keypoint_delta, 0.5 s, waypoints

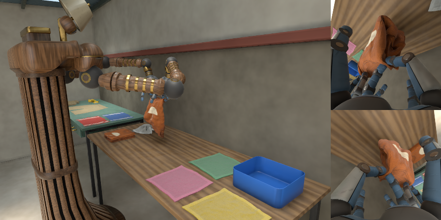R -16 279 1624, -20 94 27, -57 -34 75, 1, tips 0 -12 174, 116 0 177, 0 9 173, -116 0 177. L -94 280 1729, 21 94 -27, -57 34 75, 1, tips 0 12 174, 116 0 177, 0 -9 173, -115 0 177. Base. Camera 649, -1 22 98, 100 4 0

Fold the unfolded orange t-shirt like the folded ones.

R455566466497499503502502497t500511493i500500500m500483489r500500500 L456566466501499497496502503t500490494i500500500m500516489r499500500
